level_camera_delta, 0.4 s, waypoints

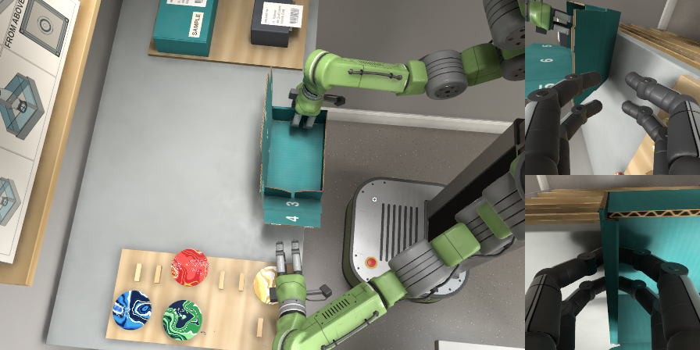R 99 1257 626, -16 99 1, -9 0 -100, 3, tips 19 -10 143, 18 9 143, -18 9 143, -18 -10 143. L 60 1213 242, -1 43 90, 13 90 -42, 25, tips 18 21 147, 18 -20 146, -18 -19 146, -18 19 146. Base. Camera 1287, 0 94 34, 100 0 0

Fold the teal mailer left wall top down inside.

R500503499500500500497t500519489i500476487m500472483r500529482 L499501497500510528501t500501500i500498500m500499500r500501500 B500500500
